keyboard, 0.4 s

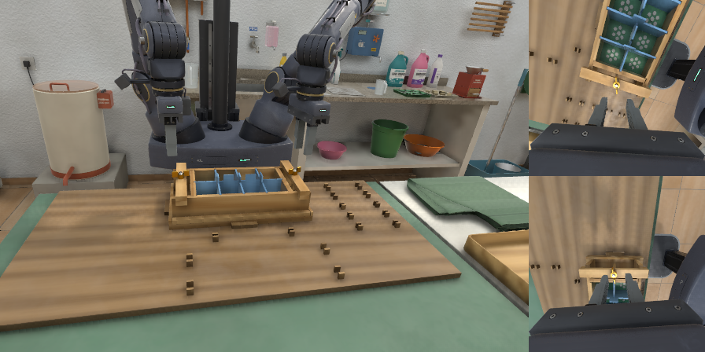R -190 280 696, 0 100 0, -32 0 95, 30. L 118 282 765, 0 100 0, -44 0 90, 34. Base. Camera 452, 3 43 90, 100 -7 0

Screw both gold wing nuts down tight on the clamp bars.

R> a25 r21 w4 q34 z51 L> d22 r22 w15 q32 z66
